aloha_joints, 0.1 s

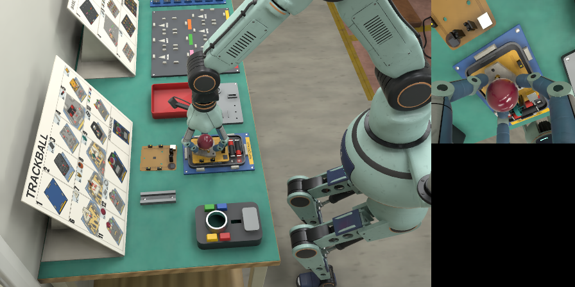R joints -7 23 107 -2 40 152, 442 58 50, -1 0 -100, -80 -60 1, 45, tips 0 -32 146, 26 14 146, -27 15 146. Torso joints 189. Base. Camera 385 809 972, 3 -63 -78, -100 -5 1
[-0.124, 0.399, 1.875, -0.032, 0.693, 2.645, 0.32, 0.000, -0.032, 0.146, 0.026, 0.014, 0.146, -0.027, 0.015, 0.146, 0.189, 0.000, 0.000, 0.000]

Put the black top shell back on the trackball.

[-0.124, 0.398, 1.875, -0.032, 0.693, 2.645, 0.36, 0.000, -0.034, 0.147, 0.029, 0.017, 0.146, -0.030, 0.017, 0.147, 0.189, 0.000, 0.000, 0.000]
